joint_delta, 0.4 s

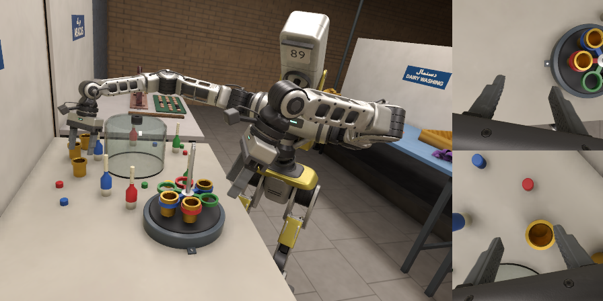R joints 108 71 -120 54 -69 70 -31, 479 -598 115, 25 5 -97, 18 -98 -1, 68. L joints 113 14 -102 58 -62 77 -17, 578 28 277, 17 -30 -94, -87 -50 0, 60. Torso joints 330. Base. Camera 1072 220 571, -84 -38 -39, -46 87 16

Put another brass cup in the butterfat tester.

R465494502460519474495500 B500500500
